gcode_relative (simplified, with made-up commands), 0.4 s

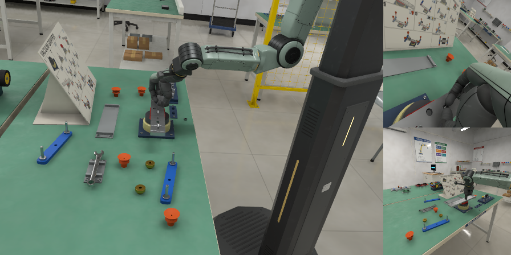R 326 409 889, 5 0 -100, 100 1 5, 0, tips 22 42 129, 24 68 131, 8 54 76, -13 52 67. Base. Camera -645 1004 1432, 69 -54 -48, -56 -82 11

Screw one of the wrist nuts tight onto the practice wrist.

G91 G1 X-1.5 Y-0.8 Z-0.1 A-0.2 B0.0 C-28.2 S0.5
